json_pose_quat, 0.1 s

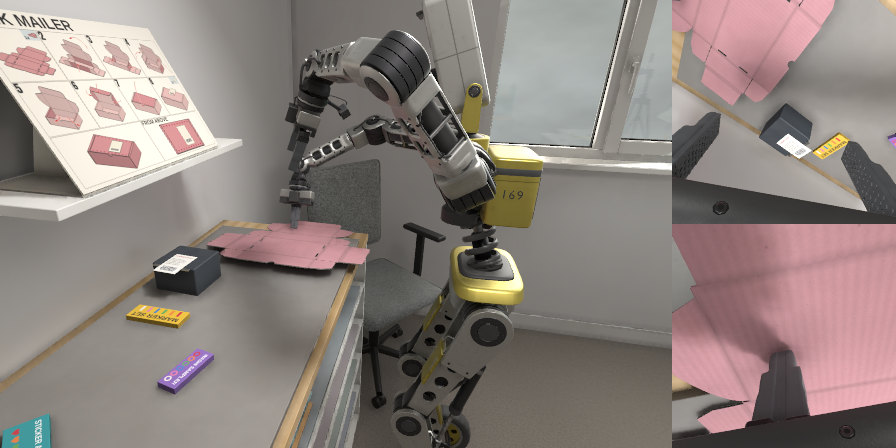R 556 -205 24, 0 41 -91, -100 0 0, 0. L 440 131 343, 36 -5 -93, -33 93 -18, 110. Base. Camera 136 1031 543, 20 -91 -37, -98 -22 1
{"right": {"position": [0.556, -0.205, 0.024], "rotation": [0.148, -0.691, 0.692, 0.146], "gripper": 0.000}, "left": {"position": [0.440, 0.131, 0.343], "rotation": [0.177, -0.181, 0.966, -0.058], "gripper": 0.110}, "base": [0.000, 0.000, 0.000]}

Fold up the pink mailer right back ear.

{"right": {"position": [0.556, -0.206, 0.022], "rotation": [0.147, -0.692, 0.691, 0.146]}, "left": {"position": [0.461, 0.097, 0.324], "rotation": [0.226, -0.213, 0.943, -0.123]}}
